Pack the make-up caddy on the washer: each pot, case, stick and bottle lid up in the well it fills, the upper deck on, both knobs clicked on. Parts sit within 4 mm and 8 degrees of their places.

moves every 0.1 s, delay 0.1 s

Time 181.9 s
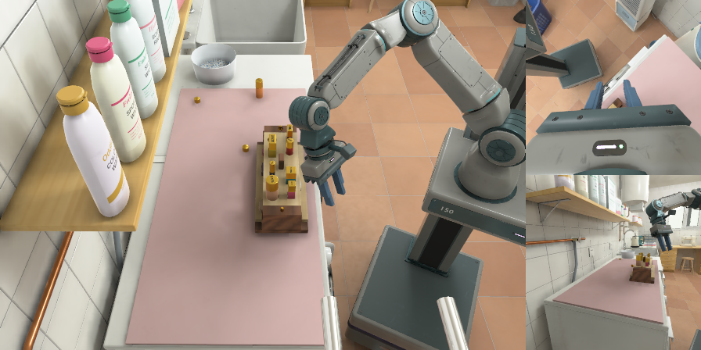C548 R543705412534590473436501424036e584631489

R500500501 B496499500
B491500487
B482500473
R500499502 B472501457
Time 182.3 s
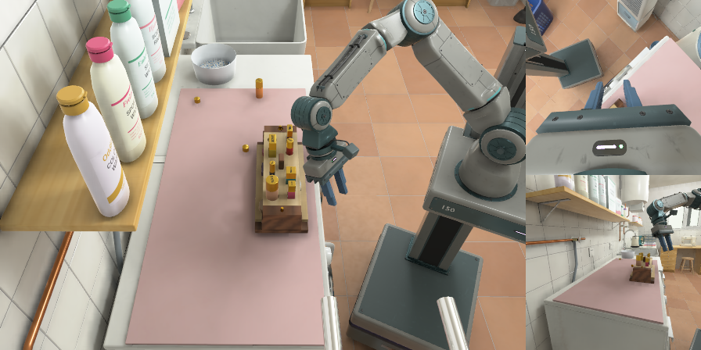C548 R544705415534590473435502424036e585631490

R500499503 B463502444
B455503432
B450503425
B446504419
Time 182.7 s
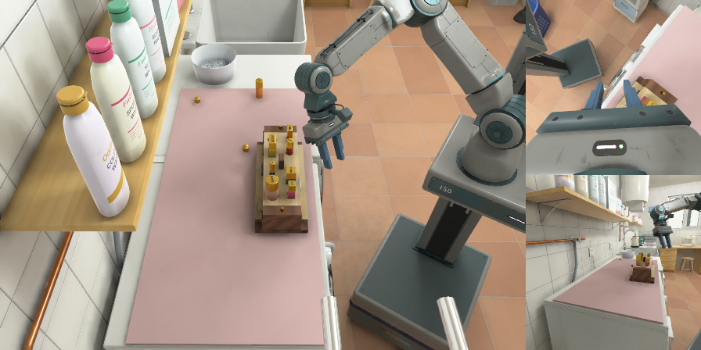C548 R545705448529590468424502435036e596632512

B444505415
B443505414
B444505418
B446505424
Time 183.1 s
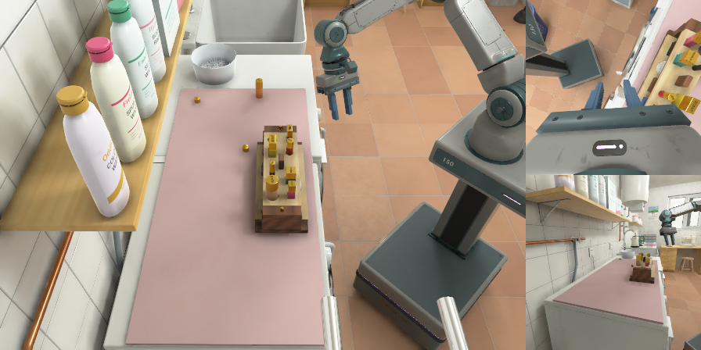C548 R557705494521590462411501454036e621632544

B451504431
B458503442
B466503453
B475502465
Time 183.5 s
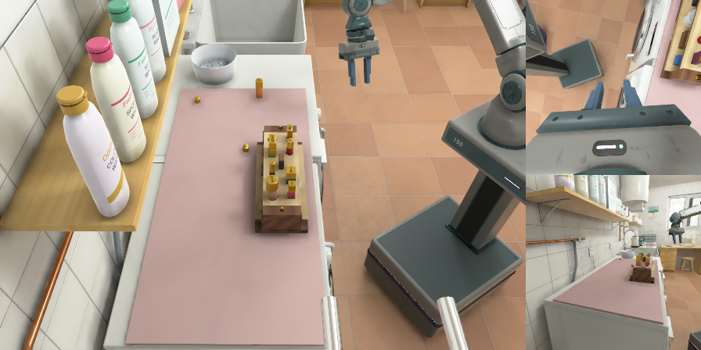C548 R574705529513590459404501471036e648632568

R499500499 B484501480
B494501493
R498500497 B505501494
B518501486
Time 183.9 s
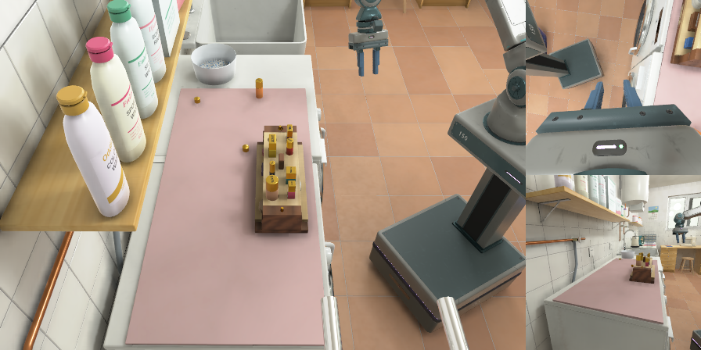C548 R580705538511590458403501477036e659632574

B530500474
R499501500 B541500461
B550499452
R500501501 B558498447
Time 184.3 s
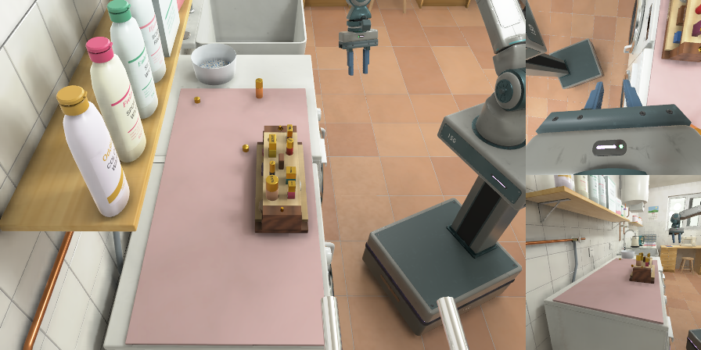C548 R570705539508590458401501483036e653631572

B564497441
B569496438
B570496437
B570496439
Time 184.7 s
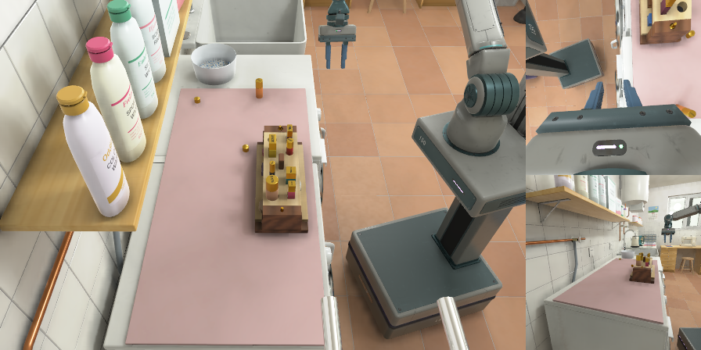C548 R553705549502590457400501498036e639632568

B567496442
B563496446
B556496451
B547497461
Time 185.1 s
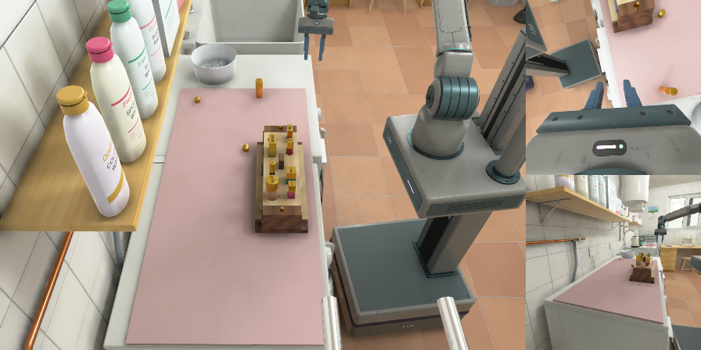C548 R536705561495590457401501514036e624632566

R501499500 B537498470
B525498482
B513499490
R501499499
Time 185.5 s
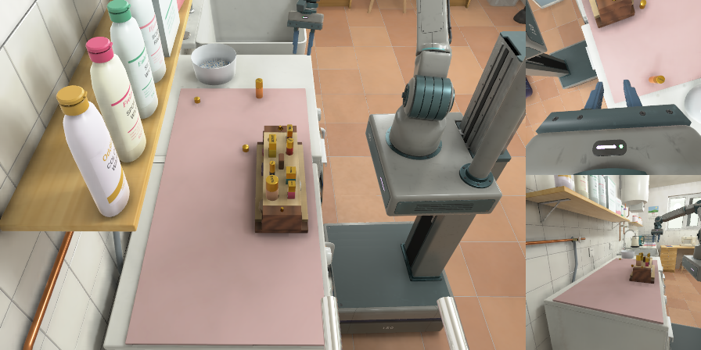C548 R528705568492590458403502522036e616631566

hold
hold
hold
hold
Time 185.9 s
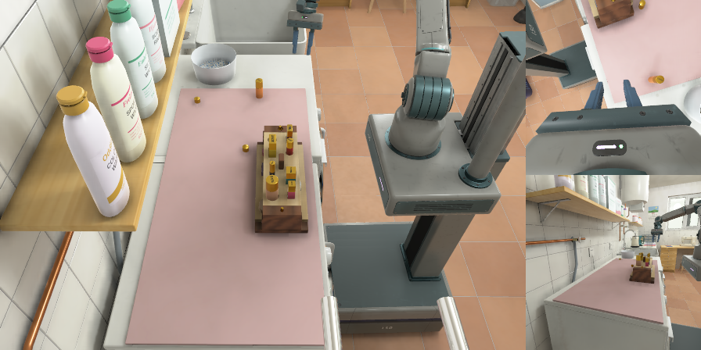C548 R528705568492590458403501522036e615631566

R499500500500500500511 B500500500
R494504501502498500500
R487509503505496499500
R478515505508493499500
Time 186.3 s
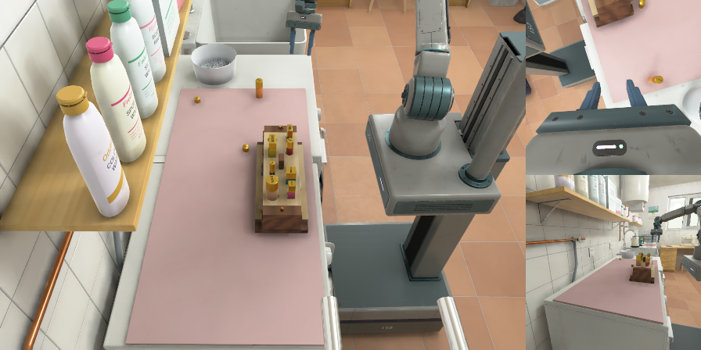C548 R527706568492591459402501521047e614632566

R471520506510492499500
R466524508511490499500
R464525509513489499500
R462526509514489499500
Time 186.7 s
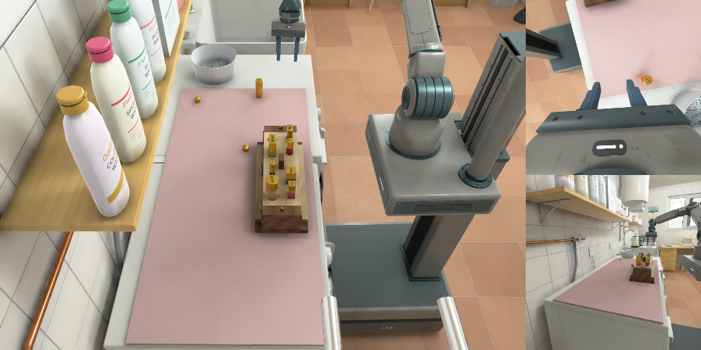C548 R514715571498596471400501508047e601634567

R461526509514489500500
R463524509513489501500
R467522508512490501500
R473518507510492501500
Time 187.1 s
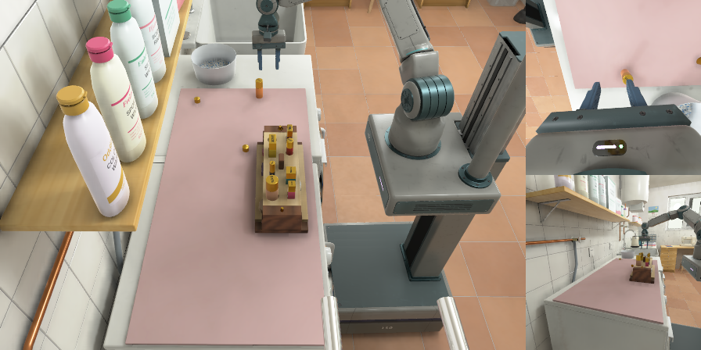C548 R499725574501599489400501493047e584640567

R480516505507494501500
R488512503505497501500
R495510501
R499505500
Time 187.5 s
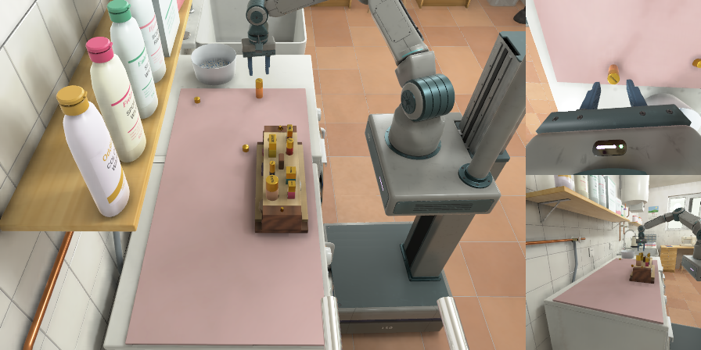C548 R492732576501600498401501486047e575644566

R500503501
hold
R500500500500499500500
hold
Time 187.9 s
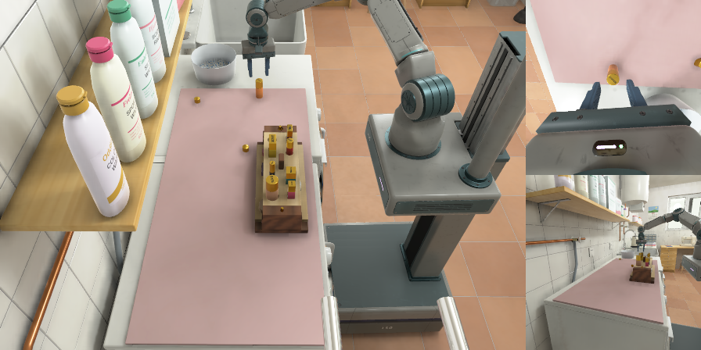C548 R492733576501600498401501486047e574644566

hold
R501506499
R501513499
R501519499
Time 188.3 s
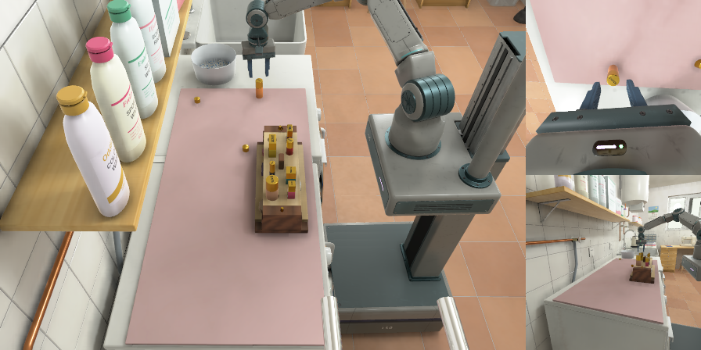C548 R492734576501600498401501485047e574644566

R501520499
R501518499
R500513500
R500507500
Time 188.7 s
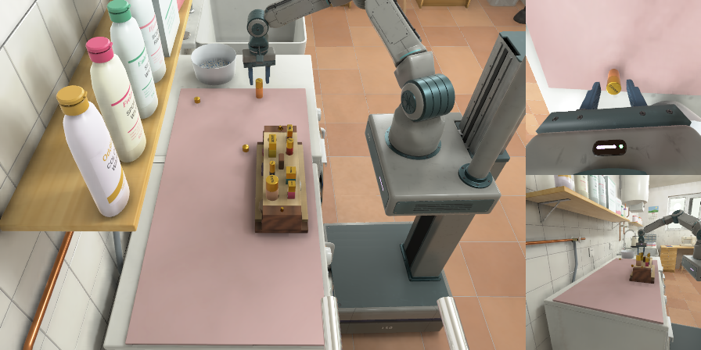C548 R492742575501600498401501485047e573648568

R500503500
hold
hold
R500500500500500501473
hold
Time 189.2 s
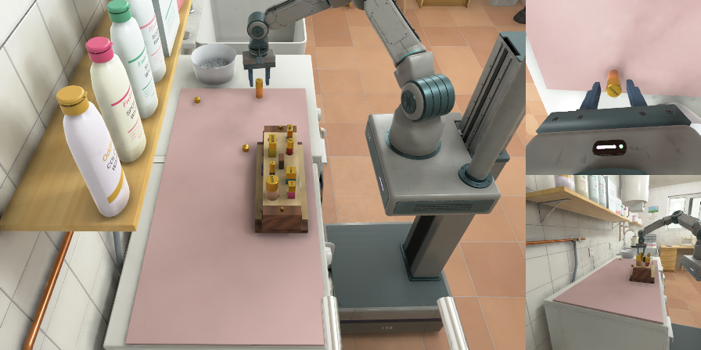C548 R492743575501600498401501485047e573649568

hold
hold
hold
R500500500
hold
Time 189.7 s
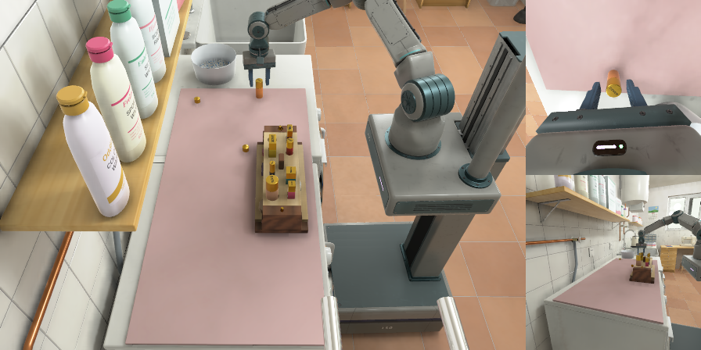C548 R492743575500600498401500485045e573649568

hold
R500499500
R500495499500500500493
R501489496500499500500
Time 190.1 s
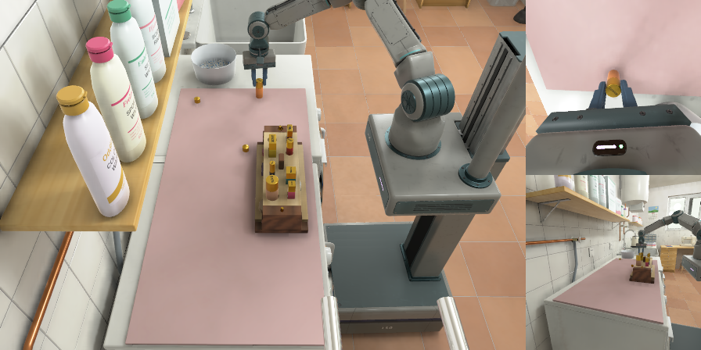C548 R492743575500600498401500485026e573649568

R502483487500496500500
R503480476500493500500
R505480463500490499500
R506481454500487499500
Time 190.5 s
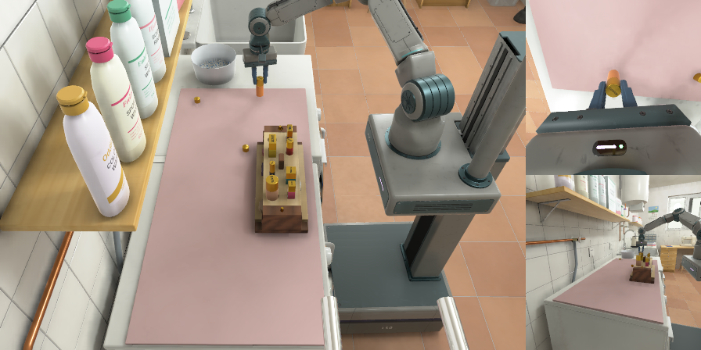C548 R493736569500600499402500479026e575644566

R507481449500485500500
R507482448500485500500
R507482448499485500500
R507482448499485499500
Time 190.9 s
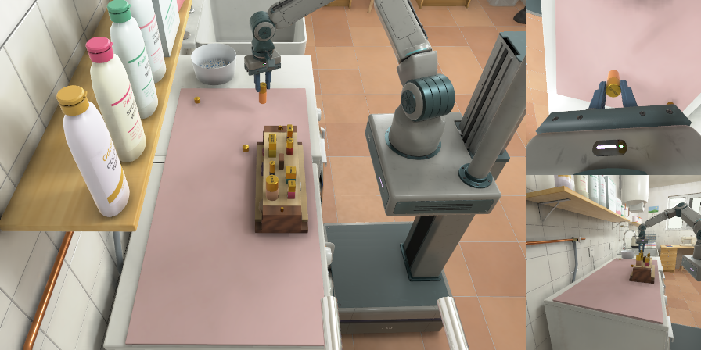C548 R496728548500600500409500459026e577635561

R507482449500485499500
R507483449500485500500
R506483448499485500500
R507482448499485500500e495490488
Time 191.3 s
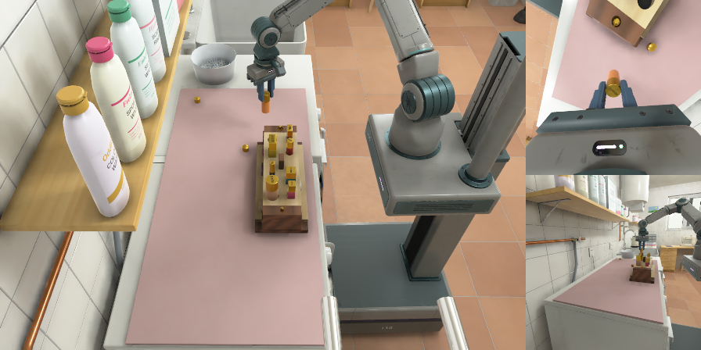C548 R499721527500600500420500440026e576628555

R507482449500485500500e494491488
R507483449500485500500
R507487451500485499500
R506493456499487499500
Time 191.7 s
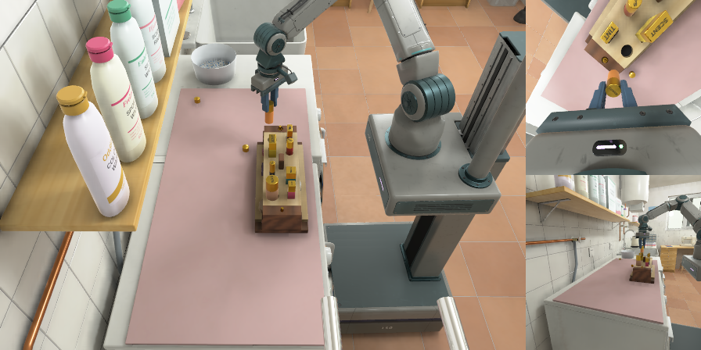C548 R502714507500600500434500425026e574623550

R504503468499491500500
R502511480500494500500
R501513491500497500500
R500510497
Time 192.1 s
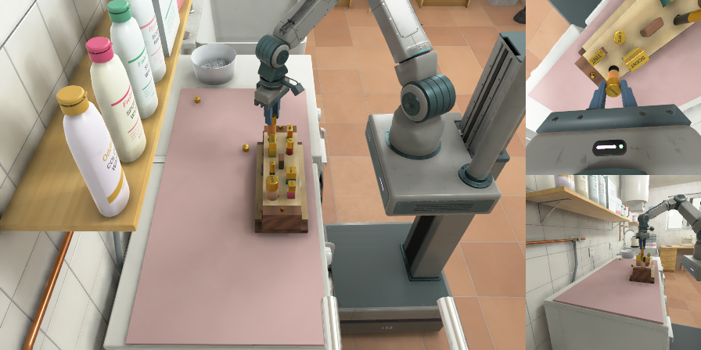C548 R504716495501600500444500417026e568623545

R500506500
R500503501
hold
hold
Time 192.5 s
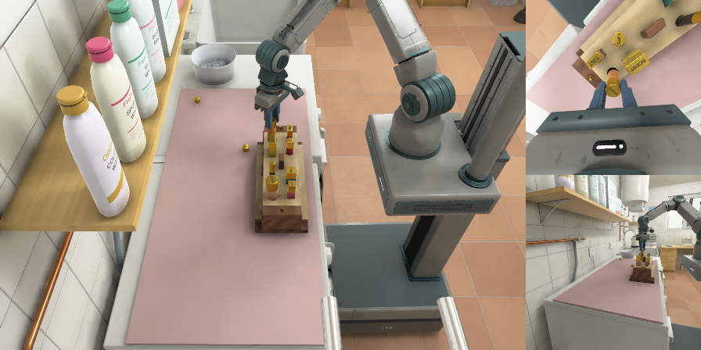C548 R504718494501600499444500417026e567624546

hold
R500500500
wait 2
R501501500
R501503500
R501505501
R501505500
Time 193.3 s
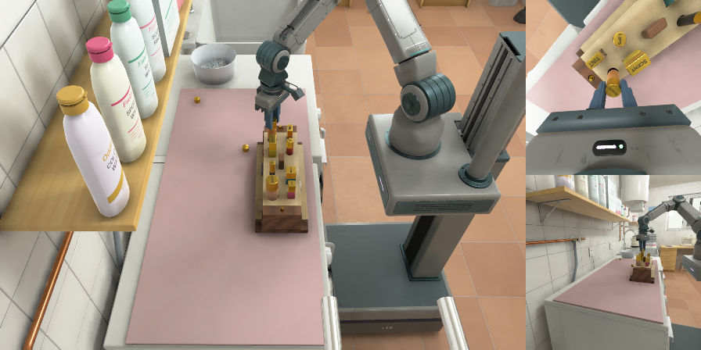C548 R504719495501600499444500417026e567624546

R501505500
R500505500
R500505500
R500505500
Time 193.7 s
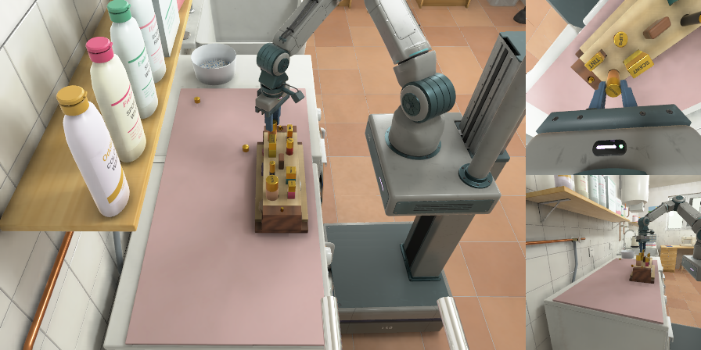C548 R504721495501600499444500417026e566625546

R500505500
R500505500
R500505500
R500505500
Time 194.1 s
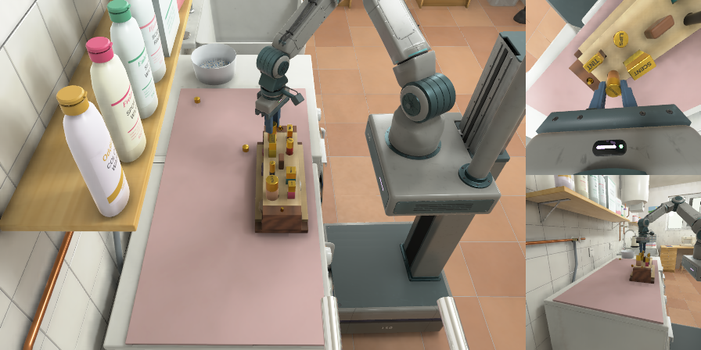C548 R504723495501600499444500417026e565625546

R500504500
hold
hold
R500501500500500500516
hold
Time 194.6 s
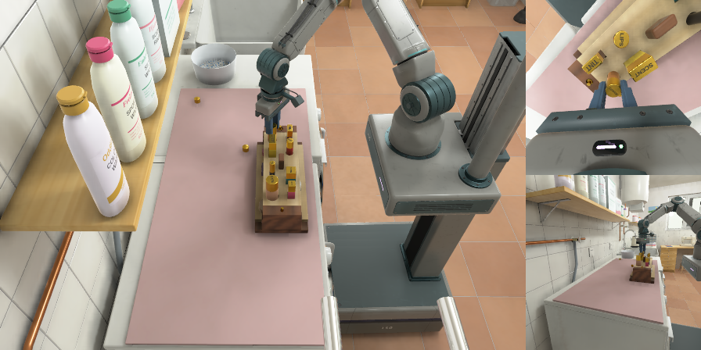C548 R504724495501600499444500417026e564626546

hold
hold
R500498500
R499490500
R497481503500500501500
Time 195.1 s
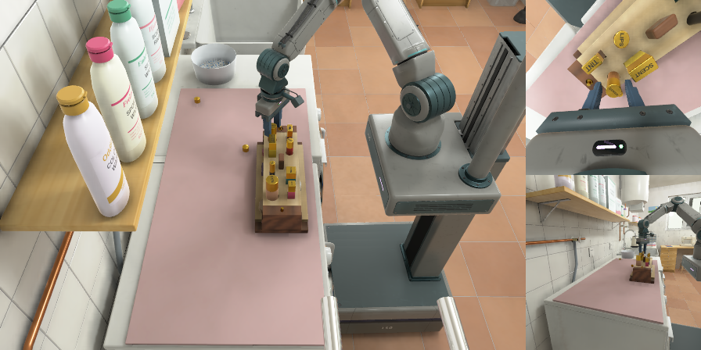C548 R504725495501600499444500417042e564626546

R490476511501501502500e510494501
R481476521503501504500e508497502
R470486532504501505500
R464497538505501506500
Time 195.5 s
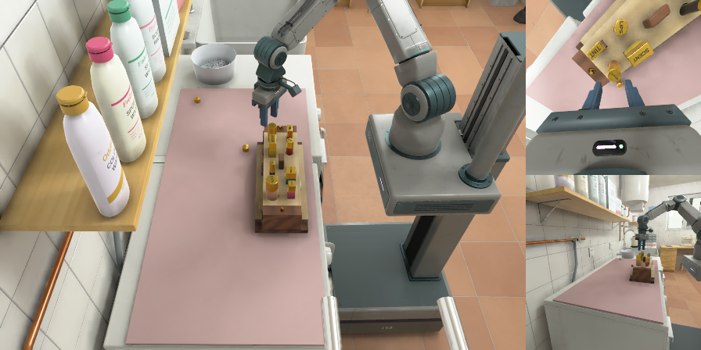C548 R500716499498600501444500417042e568624546

R461507541505502507500
R461512541505502507500
R462516541505501507500
R462518541505501507500
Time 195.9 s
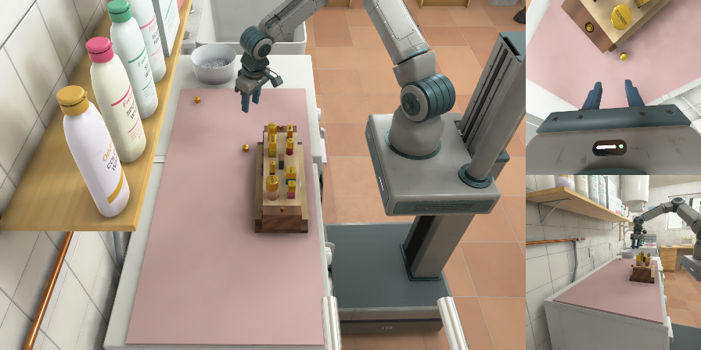C548 R485717515489599507442500419042e565628549

R462519540505501507500
R462519540505502507500
R463519540506502507500
R463519540506501508500
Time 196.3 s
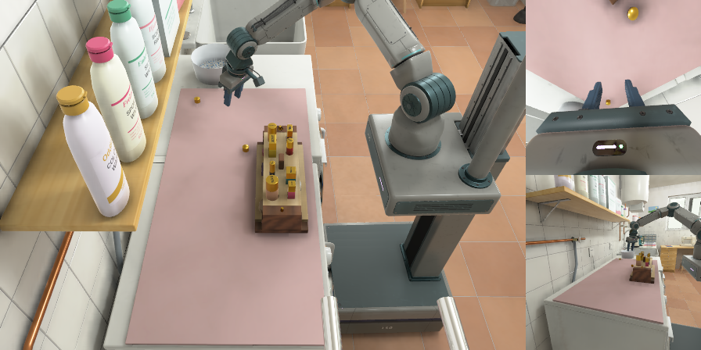C548 R469725531481597514440500420042e559636551

R463519539506501508500
R462519540505501507500
R462519540505501507500
R462519540505502507500
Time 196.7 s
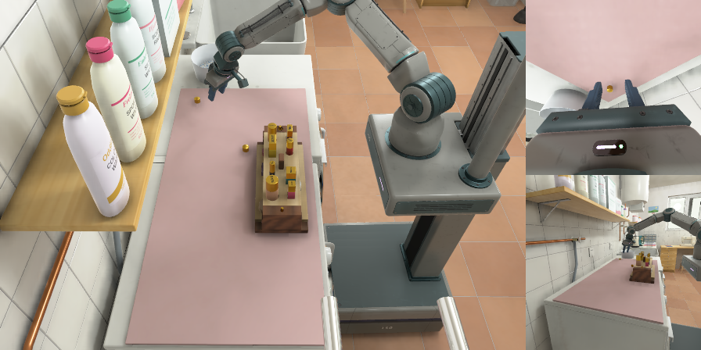C548 R454733547472594521438500421042e552646553

R465517537506502507500
R468516533505501506500
R474514526504501505500
R481513520503501504500
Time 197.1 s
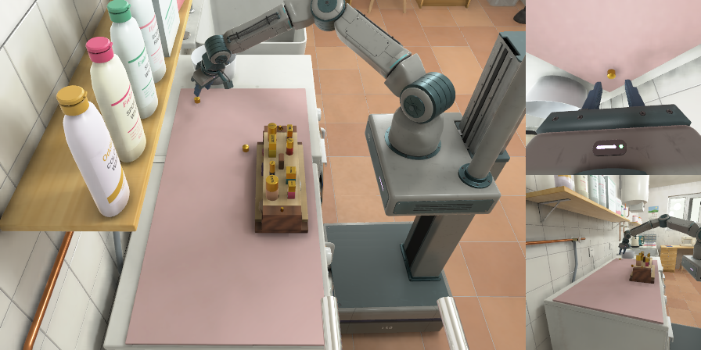C548 R440741562465590528437500423042e544659552

R488511511502500503500
R494509505
R498505501
hold
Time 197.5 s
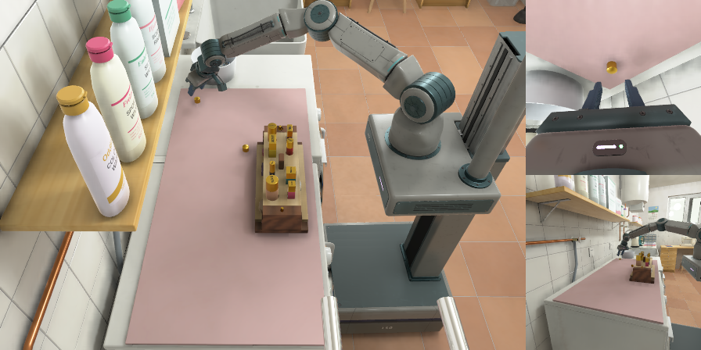C548 R434746568462587530436499423042e541665551

hold
R500506500
R501511501
R501517501
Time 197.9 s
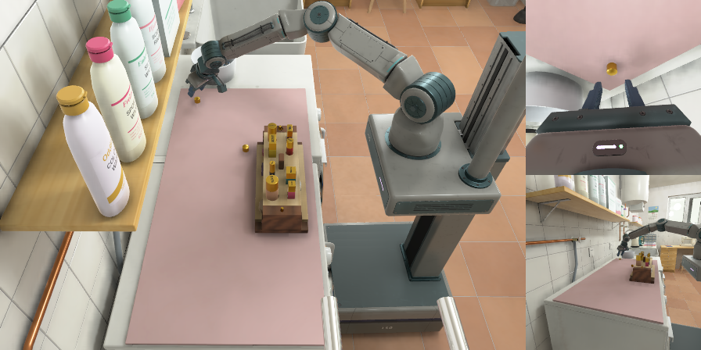C548 R434748568462587531436499423042e541666551

R501518500
R500516500
R500511500500501500500
R500507500
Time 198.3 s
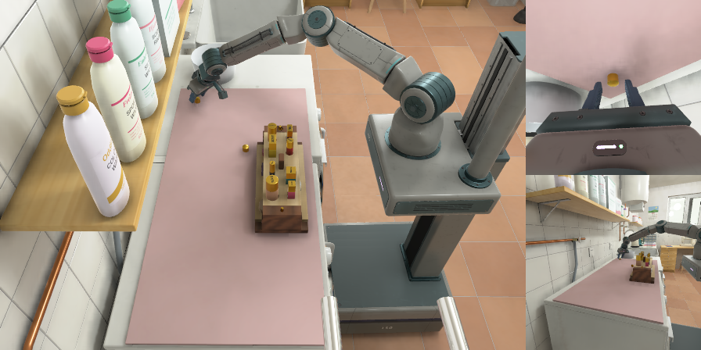C548 R435754568462587531436499423042e540670551

hold
hold
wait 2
R500500500
R500500500500500500470
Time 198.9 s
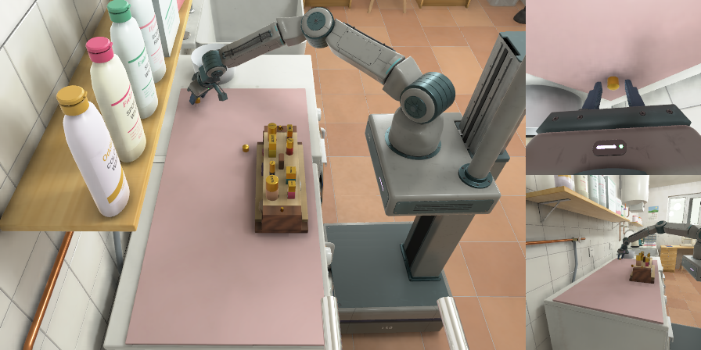C548 R435755568462587531435499424042e539671551

hold
hold
hold
R500497500
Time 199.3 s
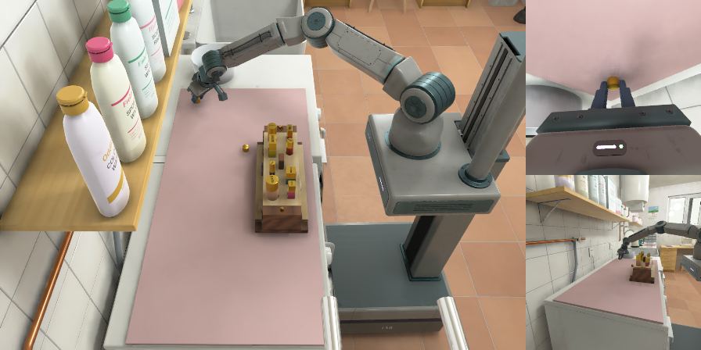C548 R435755568462587531435499424021e539671551

R501491500
R505484496
R513479490
R523477482
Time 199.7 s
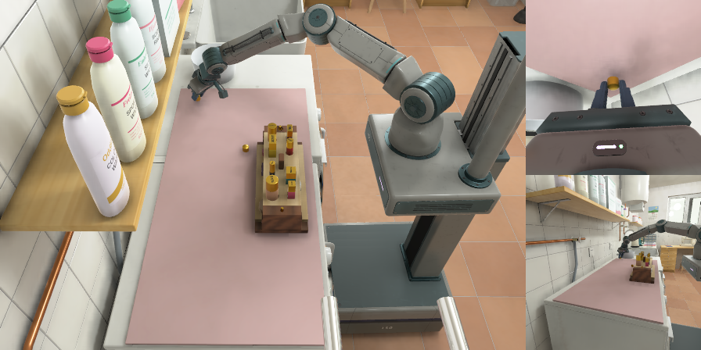C548 R436751567462587531436499424021e540668551

R533478473
R539481468
R542484465
R543486465500501499500
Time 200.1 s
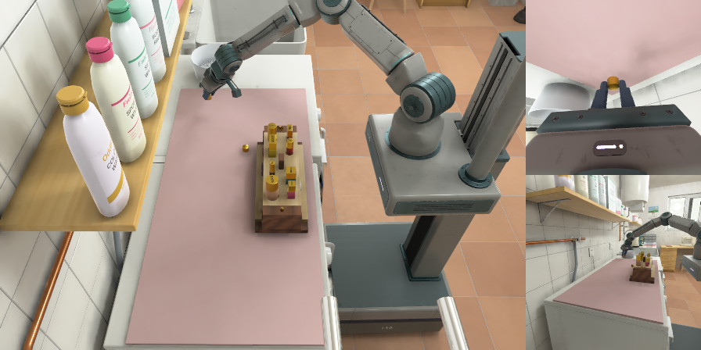C548 R449742556461587531436499423021e549653553

R543486465
R542485465e520464490
R542485464
R543486465
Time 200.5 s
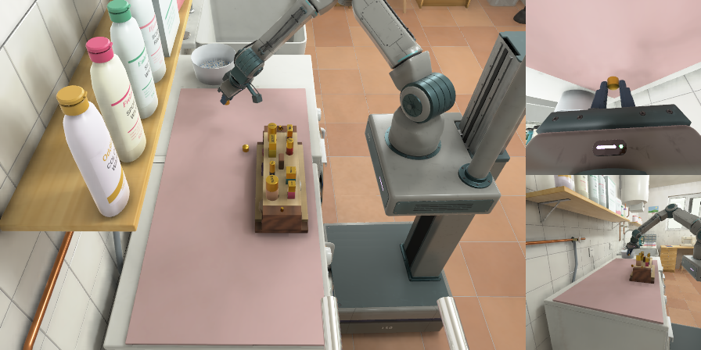C548 R466736542462587532435500424021e557638551

R543486465
R543486465
R542486464500501500500
R542486465e518471479
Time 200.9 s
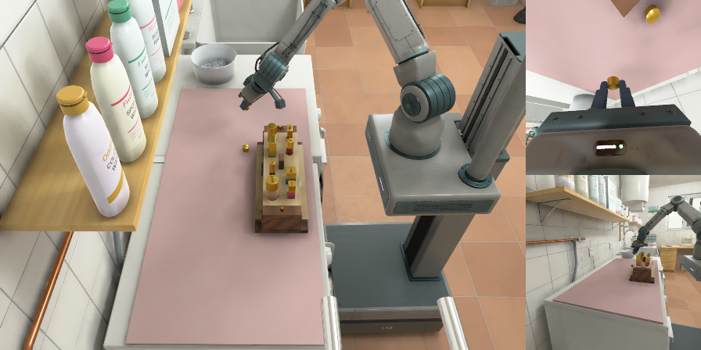C548 R484729528462587532435499424021e566625546

R542485465e519471477
R541486466e519473477
R538488468e518477478
R532494473e512484481
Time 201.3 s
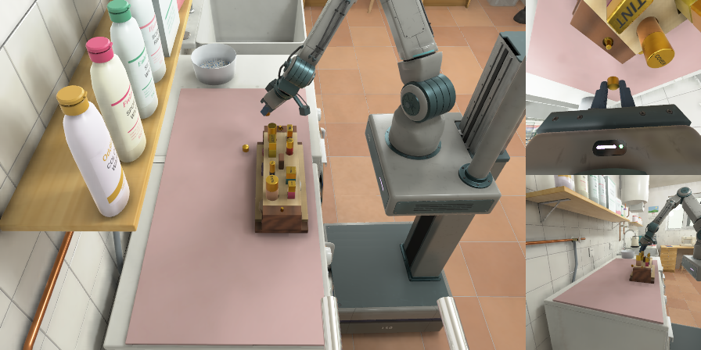C548 R501723515461586533435499424021e574613537

R523503480e503493489
R513509489
R505510495
R501508498
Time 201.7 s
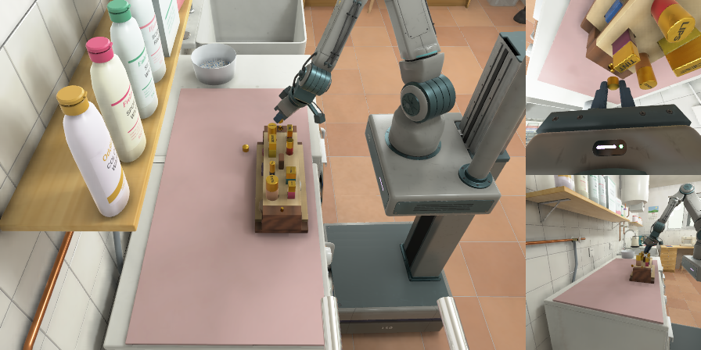C548 R509725508462586532435499424021e576610532

hold
R500502500
hold
hold
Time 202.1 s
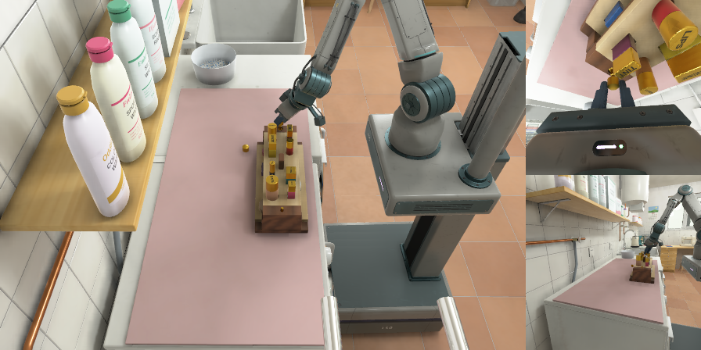C548 R510726508462587532435499424021e574611533

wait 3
R500501500500501500500
R500503500
R499505500
R500505500
R500505500
